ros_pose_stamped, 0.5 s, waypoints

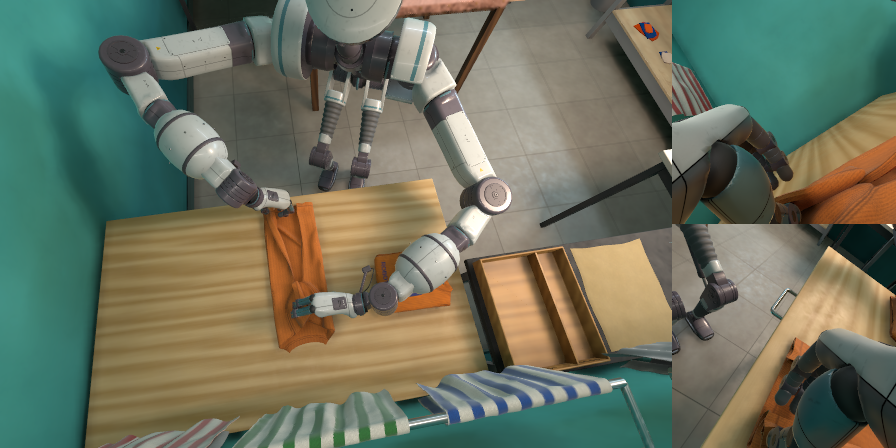R 611 -144 819, 8 -21 -97, -40 89 -22, 27, tips 21 34 153, 30 81 155, 6 81 155. L 906 53 841, 28 -61 -74, -30 68 -67, 27, tips 21 -34 153, 30 -81 154, 6 -82 155. Base. Camera 952 138 1814, -33 -5 -94, -25 97 3
right_pose: {position: {x: 0.6107, y: -0.1439, z: 0.8190}, orientation: {x: -0.207, y: 0.972, z: -0.111, w: 0.018}}
right_gripper: {position: 0.0268}
right_thumb: {thumb_x: 0.0213, thumb_y: 0.0341, thumb_z: 0.1533}
right_index: {index_x: 0.0299, index_y: 0.0813, index_z: 0.1545}
right_middle: {middle_x: 0.0061, middle_y: 0.0813, middle_z: 0.1548}
left_pose: {position: {x: 0.9057, y: 0.0533, z: 0.8415}, orientation: {x: -0.193, y: 0.914, z: -0.349, w: 0.077}}
left_gripper: {position: 0.0269}
left_thumb: {thumb_x: 0.0209, thumb_y: -0.0342, thumb_z: 0.1530}
left_index: {index_x: 0.0299, index_y: -0.0815, index_z: 0.1544}
left_middle: {middle_x: 0.0061, middle_y: -0.0815, middle_z: 0.1549}
base: {forward: 0.0000, left: 0.0000, turn_left: 0.000}

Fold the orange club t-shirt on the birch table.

right_pose: {position: {x: 0.6018, y: -0.1245, z: 0.8264}, orientation: {x: -0.209, y: 0.978, z: -0.026, w: -0.002}}
right_gripper: {position: 0.0267}
right_thumb: {thumb_x: 0.0214, thumb_y: 0.0338, thumb_z: 0.1534}
right_index: {index_x: 0.0299, index_y: 0.0812, index_z: 0.1545}
right_middle: {middle_x: 0.0061, middle_y: 0.0812, middle_z: 0.1549}
left_pose: {position: {x: 0.8956, y: 0.0774, z: 0.8421}, orientation: {x: -0.202, y: 0.953, z: -0.221, w: 0.047}}
left_gripper: {position: 0.0271}
left_thumb: {thumb_x: 0.0210, thumb_y: -0.0338, thumb_z: 0.1530}
left_index: {index_x: 0.0300, index_y: -0.0811, index_z: 0.1544}
left_middle: {middle_x: 0.0062, middle_y: -0.0816, middle_z: 0.1549}
base: {forward: 0.0001, left: -0.0002, turn_left: 0.000}
